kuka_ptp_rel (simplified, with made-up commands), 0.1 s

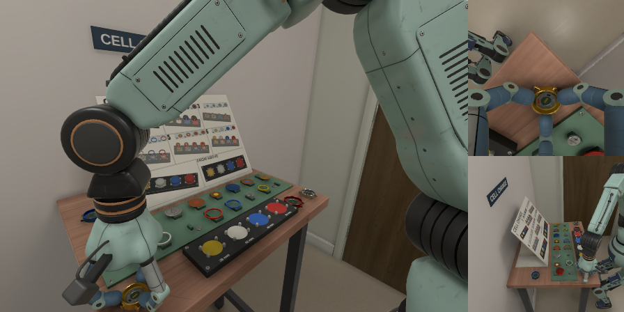R joints -46 16 108 -11 47 39, 303 325 868, 1 1 -100, 97 25 1, 32, tips 0 -24 132, 21 12 132, -21 12 131. Torso joints 155. Base. Camera 27 396 1179, 67 -67 -31, -70 -71 3

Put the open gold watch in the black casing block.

PTP_REL {A1 -0.07, A2 -0.43, A3 -0.16, A4 0.10, A5 0.56, A6 -1.33}
GRIP(17.1)
